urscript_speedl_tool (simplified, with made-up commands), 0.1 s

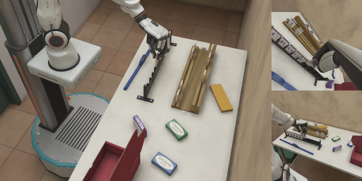R 88 983 1088, -2 94 -33, 95 -8 -29, 2, tips 21 54 176, 33 77 178, 9 76 178, -14 60 80, -31 59 73. Base. Camera 1118, -2 75 66, 100 2 0

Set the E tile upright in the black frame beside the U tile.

speedl(in_tool([0.012, -0.003, 0.022, 0.00, 0.00, 0.00]), a=5)
rq_move(255)
set_thumb([0.000, 0.000, 0.000])
set_index([0.000, 0.000, 0.000])
set_middle([0.000, 0.000, 0.000])
set_ring([0.000, 0.000, 0.000])
set_little([0.000, 0.000, 0.000])
set_base([0.000, 0.000, 0.00])
